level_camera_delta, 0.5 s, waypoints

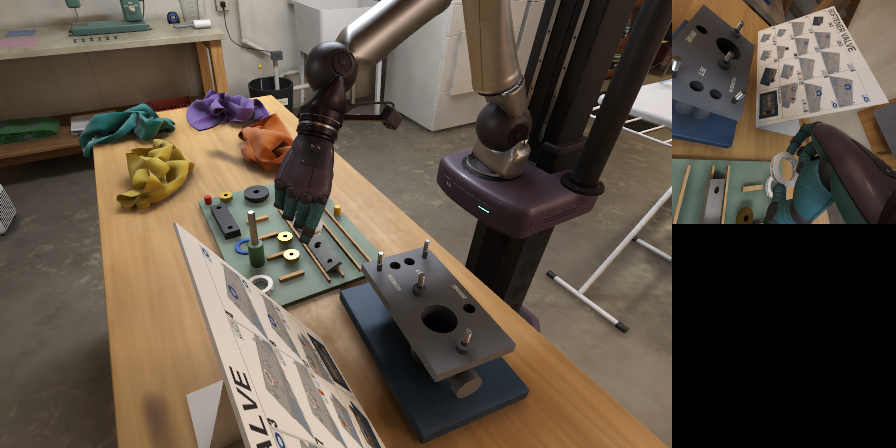R -40 373 489, -21 98 1, -6 -1 -100, 25, tips 16 19 106, 17 74 108, 6 44 64, -10 42 58, -22 41 52. Base. Camera 492, 1 59 80, 100 -1 0

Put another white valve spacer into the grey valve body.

R648470376498513482486t500503500i500497499m500500500r500499500l501499501 B500500500
